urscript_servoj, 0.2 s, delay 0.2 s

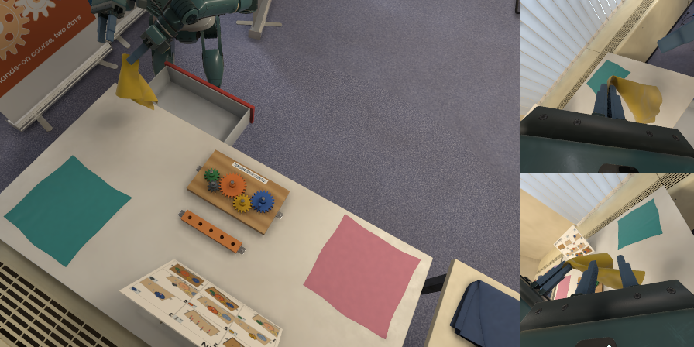R joints 130 36 -86 107 -113 94 109, 511 -149 1190, 87 -14 -47, -39 -78 -50, 36. L joints 120 14 -90 55 -51 53 -66, 609 -57 1201, 42 -77 -48, -77 -2 -64, 3. Torso joints 255. Base. Camera 1345 231 1955, -42 8 -90, 6 100 6
servoj([2.2614, 0.6342, -1.5051, 1.8700, -1.9659, 1.6363, 1.9055]) # right
rq_move(173) # right
servoj([2.0903, 0.2504, -1.5698, 0.9680, -0.8934, 0.9222, -1.1537]) # left
rq_move(248) # left
set_torso([0.255])
set_base([0.000, 0.000, 0.0000])

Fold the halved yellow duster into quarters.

servoj([2.2155, 0.7652, -1.5392, 2.0795, -2.0240, 1.5640, 1.7485]) # right
rq_move(166) # right
servoj([2.1503, 0.2101, -1.5947, 0.9294, -0.9267, 0.9635, -1.1331]) # left
rq_move(243) # left
